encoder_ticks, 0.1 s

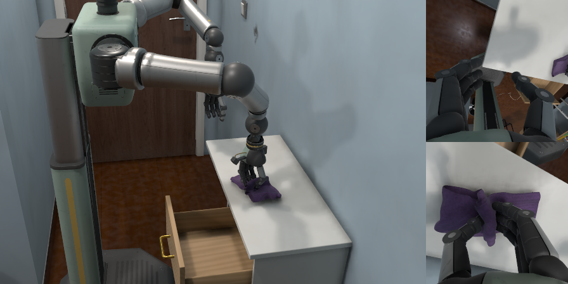R joints 91 20 -126 89 -55 2 38, 523 -128 844, -1 0 -100, -53 85 0, 13, tips 0 -28 144, 23 1 145, 0 3 146, -23 0 145. L joints 100 55 -120 122 -56 -5 -98, 443 217 941, 7 -20 -98, 33 -92 21, 52, tips 0 36 145, 23 -34 146, 0 -34 147, -23 -34 147. Torso joints 814. Base. Camera 193 -1502 1805, 12 86 -50, 99 -12 3
3087,2273,616,3066,1425,2067,2478,13,0,-28,144,23,1,145,0,3,146,-23,0,145,3191,2674,677,3433,1408,1994,938,52,0,36,145,23,-34,146,0,-34,147,-23,-34,147,814,0,0,2048

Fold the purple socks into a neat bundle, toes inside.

3089,2273,617,3067,1423,2067,2479,0,0,-20,142,23,-2,144,0,-3,144,-23,-4,144,3191,2674,677,3433,1409,1994,938,53,0,37,145,23,-35,147,0,-34,146,-23,-35,146,814,0,0,2048
